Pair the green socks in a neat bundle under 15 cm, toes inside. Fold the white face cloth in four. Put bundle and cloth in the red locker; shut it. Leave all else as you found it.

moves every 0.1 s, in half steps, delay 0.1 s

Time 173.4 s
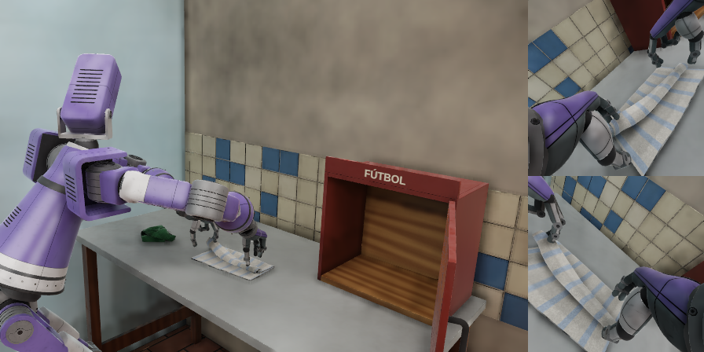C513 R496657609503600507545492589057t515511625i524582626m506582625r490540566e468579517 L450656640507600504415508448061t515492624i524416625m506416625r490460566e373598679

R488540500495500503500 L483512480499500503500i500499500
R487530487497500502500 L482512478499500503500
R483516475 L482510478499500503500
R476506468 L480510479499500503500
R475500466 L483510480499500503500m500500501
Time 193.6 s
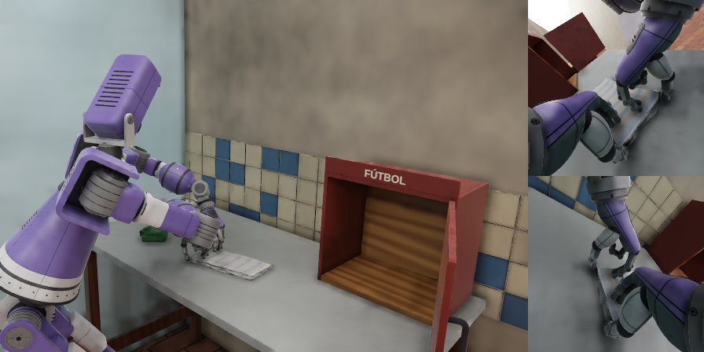C513 R443667631506600502595494531039t515519625i524573626m506573625r490540566e458615559 L456667651503600496437505578041t515482625i524426626m506427626r490460566e375590684

R503510501t500505500i500494500m500495500e495512496 L502514499t500496500i500506500m500506500
R503510501t500505500i500493500m500495500e498506497 L500510500t500496500i500506500m500505500
R503510501t500505500i500493500m500495500e499504498 L500510500t500495500i500506500m500505500
R503510501t500505499i500493499m500495500 L500510500t500495500i500507500m500505500
R503510501t500505499i500497499m500495500 L500510500t500495500i500507500m500505500
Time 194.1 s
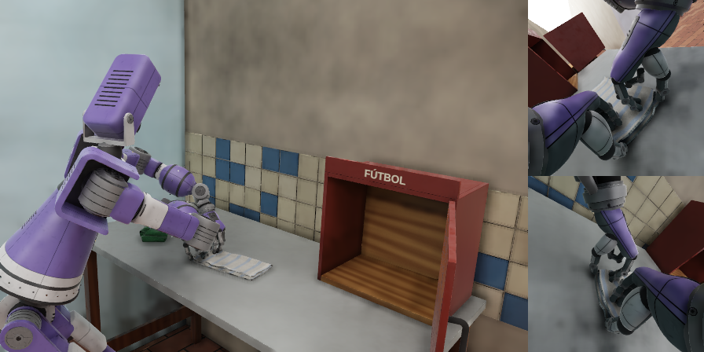C513 R444667632506600503595493531027t515525625i524568626m506567625r490540566e458616559 L457667650504600495438506578030t515477625i524432626m507432625r490460566e376591684

R503512501t500505500m500495500 L500510500t499495500i500508499m500505500
R503510501m500495500 L500510500t499495500i500503499m500505500
R503510501t500503500m500500501 L499510498t500494500m500505500
R505510501t500504500i500501500m500501500 L499510498t500494500m500505500
R505510501t500505500 L501510497t500494500m500505500
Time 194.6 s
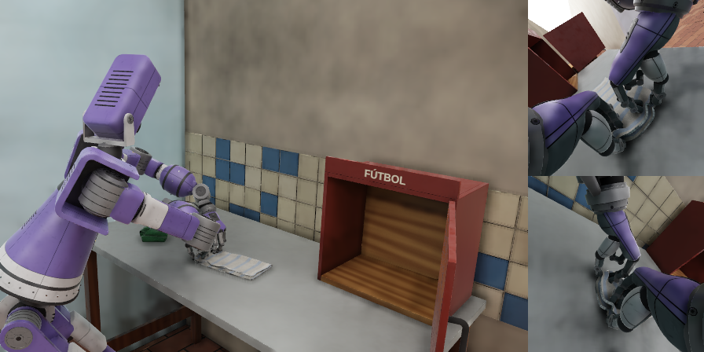C513 R445667632506600503595494531018t515530624i524564625m506563625r490540566e458616559 L458667649504600496437506578017t515470625i524437625m507438625r490460566e377591684

R505510501i500502501 Lt500494499m499500500
R505510501t500505500i500503501 L502510499t500493499m500499500
R505508501t500505500 L501510497t500493499
Rt500506499 L502508496
R504510500498500501500t500506499 Lm500498501
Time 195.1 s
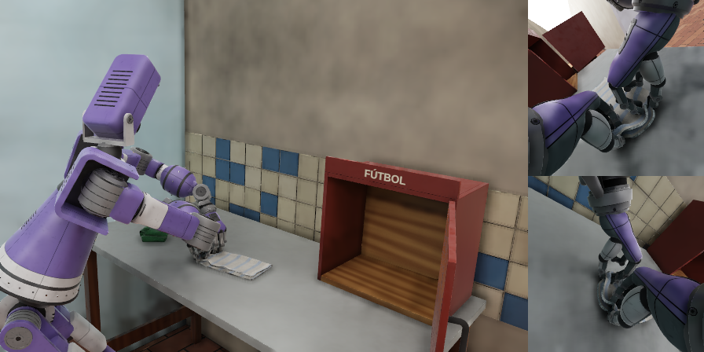C513 R446667633505600502595494532011t515536625i523563624m506563624r490540566e458615559 L458667648504600496437505578010t516465625i524439624m506440624r490460566e378591684

Rt500506499 Lt500491497i500501500m500502500
Rt500505500 Lt501483494i499505499m499506498r500500497
Rt500505500 Lt502477491i499508498m499509497
Rt500506499 Lr500500497
Rt500507499 Lr500500497
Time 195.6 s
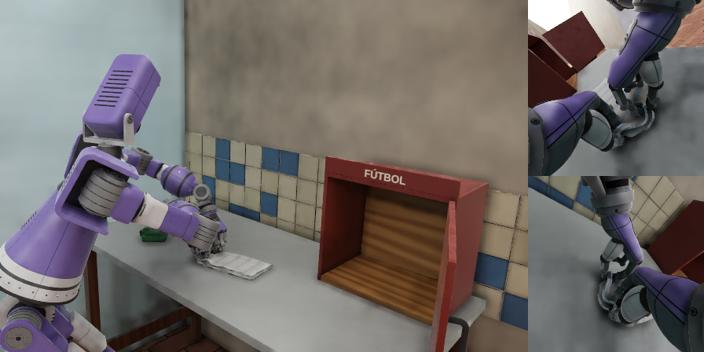C513 R446667633506600502595494532008t515540625i523563624m506563624r490540566e458615559 L458667648504600496437505578006t516462624i523441624m506441624r490460563e378591684

Rt501504499 Li499507498r500500497
Rt501510496i500499500m500498500r500500499
Rt502517492i499494499m500494498r500500497 Lr500499497
R506506499t503522490i499492498m500491497 L500506500m500508497
R511488495r500500497 L505488497r500499497
